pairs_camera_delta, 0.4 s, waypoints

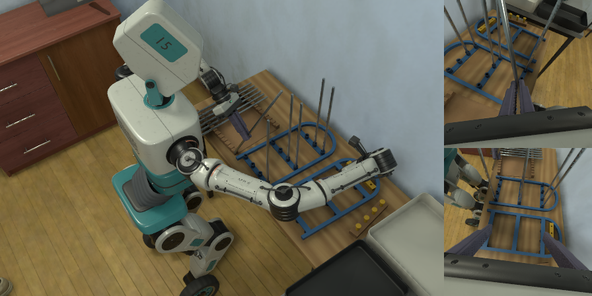R 395 82 1482, -21 17 96, 86 -43 27, 128. L 96 -45 1715, 53 81 24, -48 52 -71, 8. Base. Camera 2189, -8 -63 -78

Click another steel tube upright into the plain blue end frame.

R: position x=+0 y=+0 z=+0 | L: position x=+32 y=+37 z=-44 rotation rx=-1.8 ry=+24.8 rz=-1.5 grip=-8 | base forward=+0 left=+0 turn_left=+0.0
